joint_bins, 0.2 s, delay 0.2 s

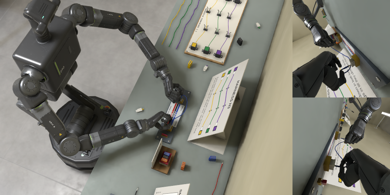R joints 47 23 -63 75 42 -5 -59, 642 -15 64, 92 10 -38, -2 98 21, 0, tips 16 41 105, 20 50 107, 6 45 63, -10 43 56, -22 42 51. L joints 45 38 -58 84 62 -13 -88, 641 150 75, 95 2 -32, 0 100 6, 4, tips 17 -33 106, 18 -61 108, 7 -43 74, -10 -40 66, -22 -39 59. Torso joints 303. Base. Camera 862 -722 1724, -21 43 -88, 92 39 -4

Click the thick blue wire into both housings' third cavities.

128 128 128 128 128 128 128 0 128 128 128 128 128 128 128 128 128 128 128 128 128 128 128 129 128 127 127 129 128 127 11 128 128 128 128 128 128 128 128 128 128 128 128 128 128 128 128 128 128 128
